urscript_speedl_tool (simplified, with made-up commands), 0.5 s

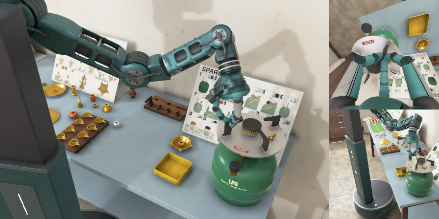R 197 602 738, 9 99 -7, -25 9 96, 2, tips 0 -13 153, 7 4 151, -7 4 150. Base. Camera 928, 0 61 80, 100 0 0

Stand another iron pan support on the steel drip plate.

speedl(in_tool([0.001, 0.003, 0.003, 0.00, 0.00, 0.00]), a=5)
rq_move(255)
set_thumb([0.000, 0.000, 0.000])
set_index([0.000, 0.000, 0.000])
set_middle([0.000, 0.000, 0.000])
set_base([0.000, 0.000, 0.000])
